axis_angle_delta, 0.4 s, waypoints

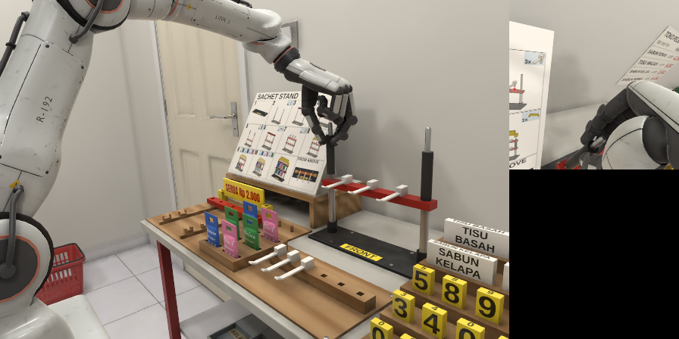R 746 82 244, 8 1 -100, 64 -77 4, 8, tips 22 50 176, 34 81 178, 9 79 178, -15 61 79, -31 59 72. Base. Camera 89 -515 376, 57 79 -22, 80 -60 -7

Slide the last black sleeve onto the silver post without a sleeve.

position: 0.0 0.0 -1.5; rotation: 0.28 -0.95 -0.17 0.1; gripper: 0.0; thumb: 0.3 1.6 -0.5; index: -0.2 -0.9 -0.3; middle: 0.0 -0.8 -0.3; ring: 0.0 0.0 0.0; little: 0.1 0.0 0.0
